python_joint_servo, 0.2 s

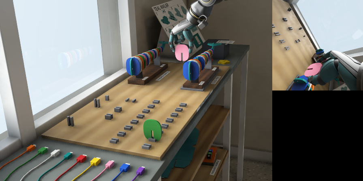R joints 7 12 -8 94 -2 34 -19, 551 -134 175, 1 -26 -96, 100 1 1, 28, tips 13 12 104, 14 68 105, 5 38 52. Torso joints 517. Base. Camera 167 987 457, 43 -84 -34, -90 -43 -6
arm.servo_j([0.120, 0.212, -0.148, 1.636, -0.029, 0.598, -0.331])
arm.gripper.move(0.028)
arm.move_thumb(0.013, 0.012, 0.104)
arm.move_index(0.014, 0.068, 0.105)
arm.move_middle(0.005, 0.038, 0.052)
torso.move(0.517)
base.move(0.000, 0.000, 0.000)

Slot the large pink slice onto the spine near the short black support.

arm.servo_j([0.308, 0.251, -0.136, 1.578, 0.159, 0.616, -0.623])
arm.gripper.move(0.012)
arm.move_thumb(0.014, 0.031, 0.101)
arm.move_index(0.015, 0.049, 0.102)
